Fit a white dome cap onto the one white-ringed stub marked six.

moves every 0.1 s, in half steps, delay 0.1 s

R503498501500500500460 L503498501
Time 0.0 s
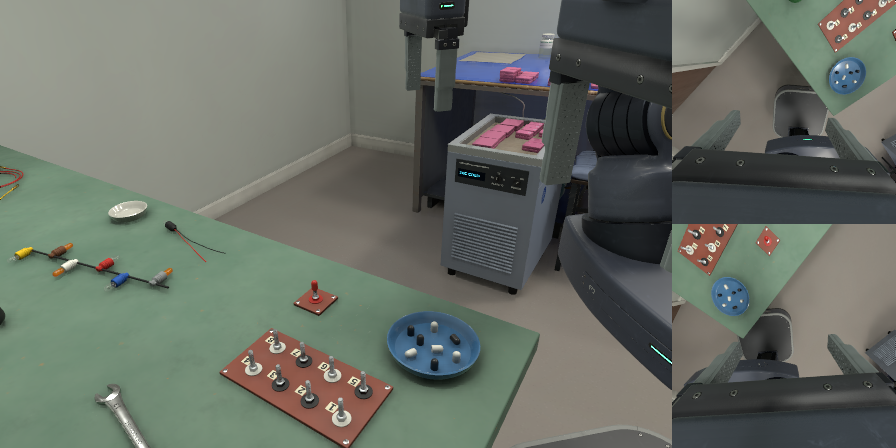C529 R529539411500600500484500599110e597476449 L542537318500600500484500599110e618476301

R503504496500496500460
R502512490500488500460
R501528478500478500460 L502500499
R501546464500470500460
R502562453500466500460
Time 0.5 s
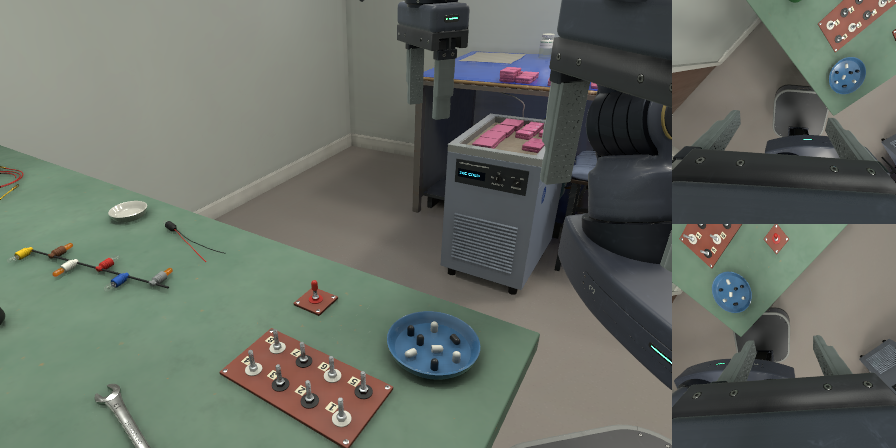C529 R529546406501600500470500595070e594476448 L542537318500600500484500599110e618476301

R502574444500464500460
R502582437499462503461
R501584436499462503500
R501584436500464500500
R500586438500464500500
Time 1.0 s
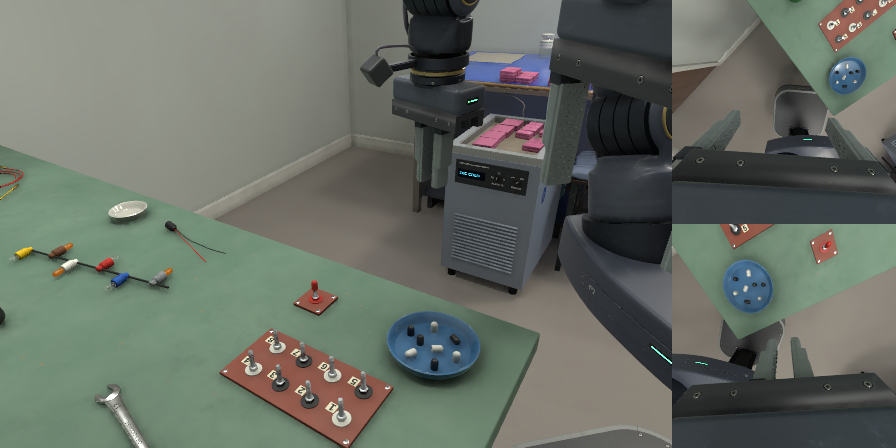C529 R529565391500600500442500581017e584478442 L542537318500600500484500599110e618476301

R501588445498464501500
R503592450498464501500
R503594459498464501500
R501588469499464503500
R501576478499464503500
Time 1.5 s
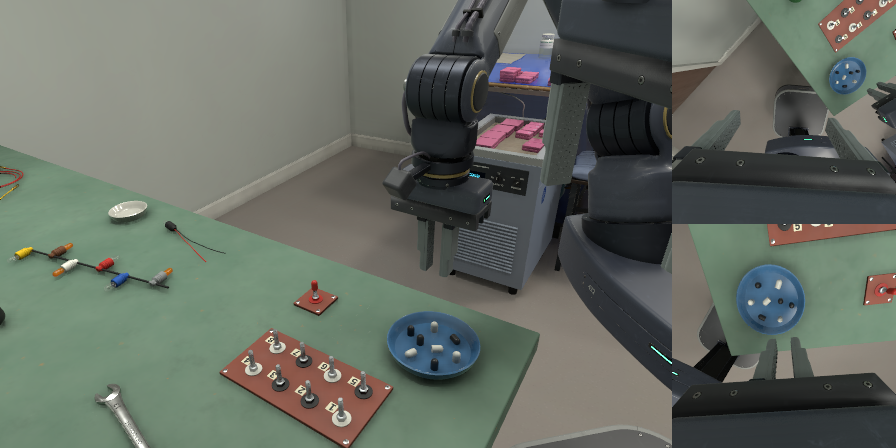C529 R528590378500600500418500558017e567484430 L542537317500600500484500599110e619476301

R501564488500464500500
R502548495500468500500
R501530497498476501500
R502512499498486501500
hold
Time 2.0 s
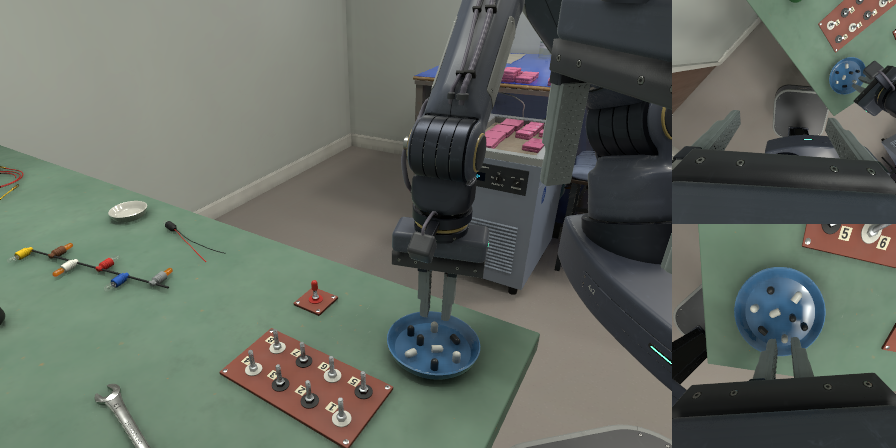C529 R528604375500600500406500533017e558491425 L542537318500600500484500599110e619476301

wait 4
R504498503
hold
R501498502
hold
hold
R502504499
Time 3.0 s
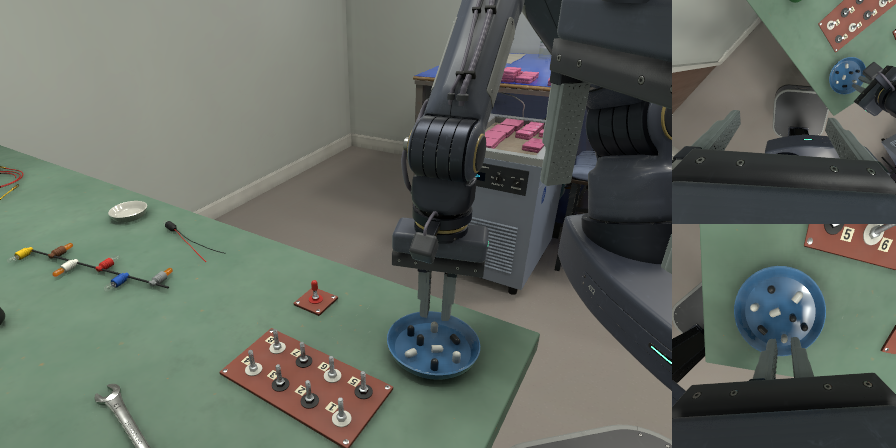C529 R528604376500600500405500532017e558491425 L542537318500600500484500599110e619476301

R500510500
R500516500
R500522500
R501522502
R501516502
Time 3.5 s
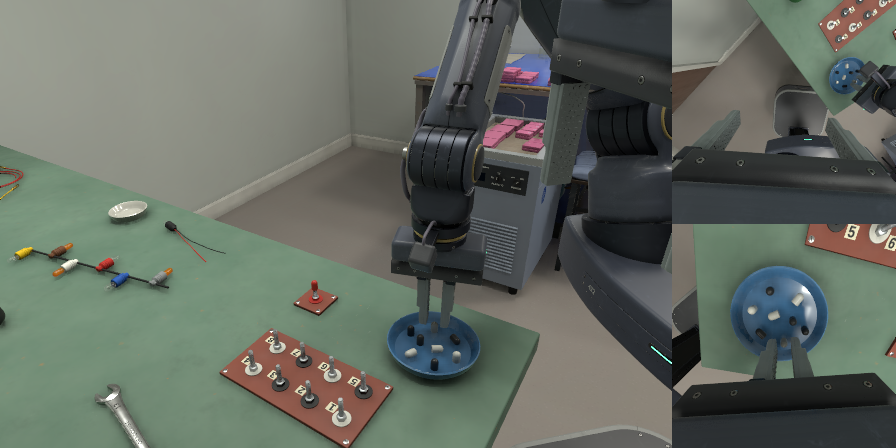C529 R528608375500600500405500532017e555494423 L542537318500600500484500599110e619476301

R503512501
R502508499
hold
R501500502
hold
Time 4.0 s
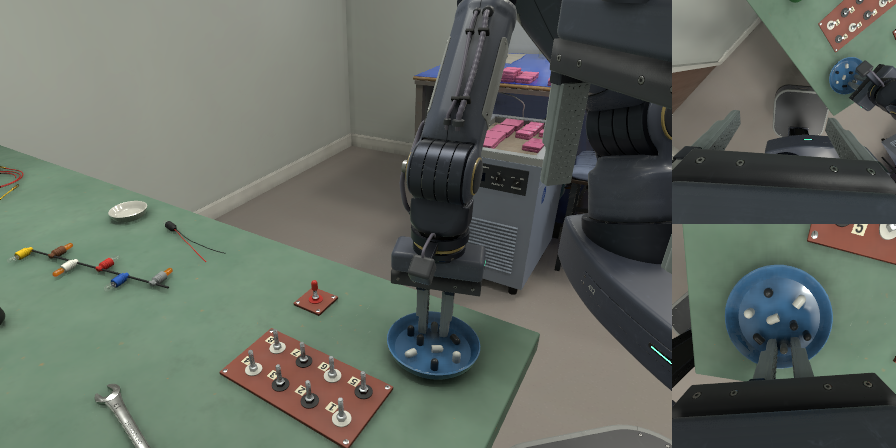C529 R528610375500600500405500532017e554494422 L542537318500600500484500599110e619476301

hold
R503498501500500500483
hold
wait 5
R500492500
R500482500
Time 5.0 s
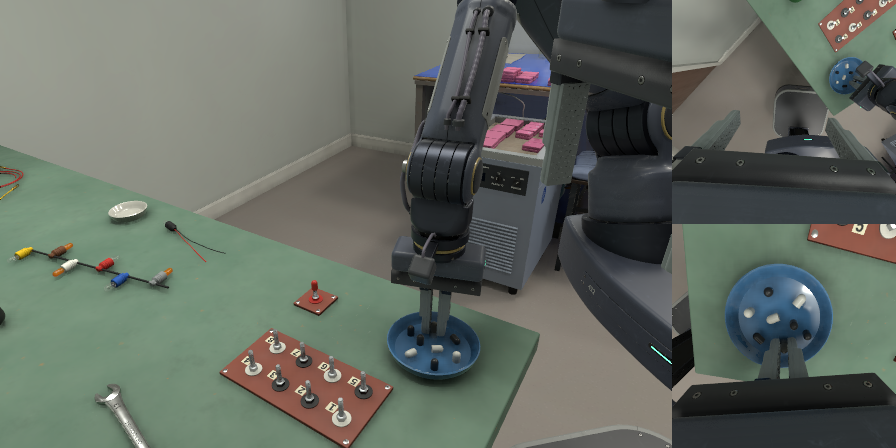C529 R528610375500600500405500532009e555494422 L542537318500600500484500599110e619476301

R497464499
R494444496
R473442484
R443456467
R417474455
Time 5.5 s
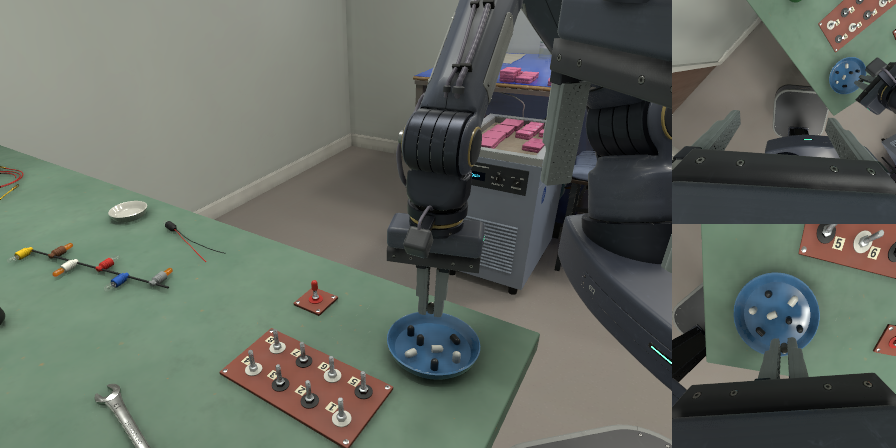C529 R525600374500600500405500532009e558491425 L542537318500600500484500599110e619476301

R409490452
R414500452
R416502453
R429504460
R444508469
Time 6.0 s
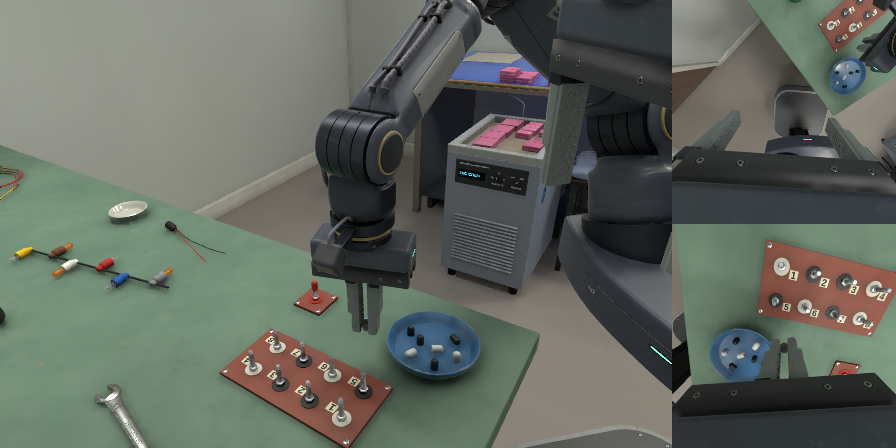C529 R502597361501600500405501532009e547503415 L542537317500600500484500599110e619476301

R464512479
R482514491
R494510496
hold
hold
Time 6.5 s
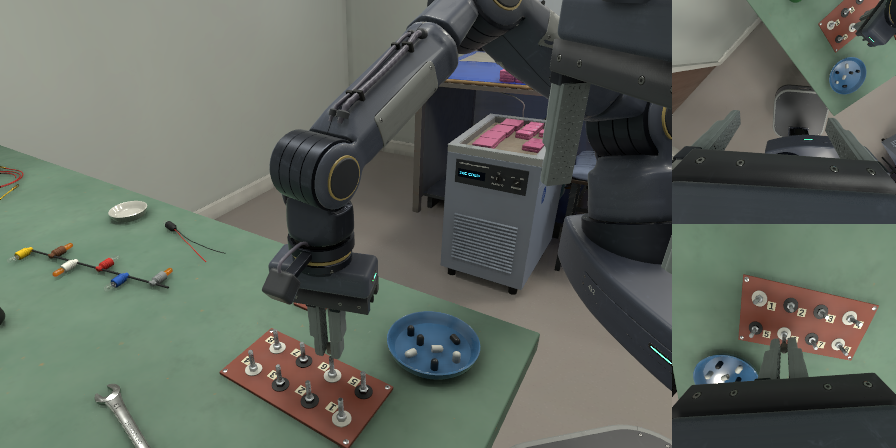C529 R493600356500600500405500532009e543511409 L542537317500600500484500599110e619476301

hold
R501500502
R501504502
R503508501
R503508501
R503506501
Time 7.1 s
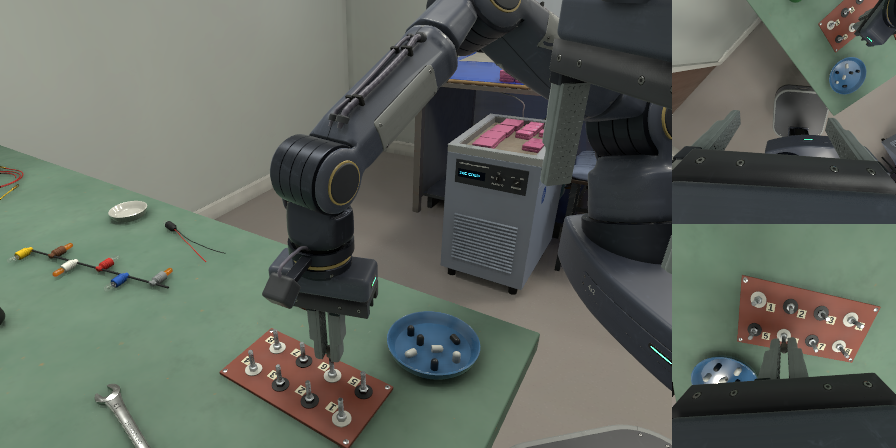C529 R493601356500600500405500532009e543511409 L542537317500600500484500599110e619476301

R501504502
R501504502
R500504500
R500508500
R500508500
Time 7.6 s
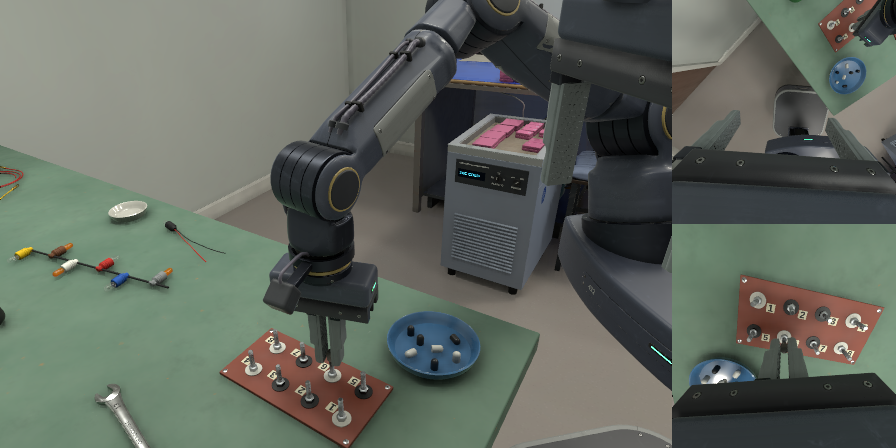C529 R493603356500600500405500532009e542512408 L542537317500600500484500599110e619476301

R500510500
R500510500
R500510500
R500508500
hold
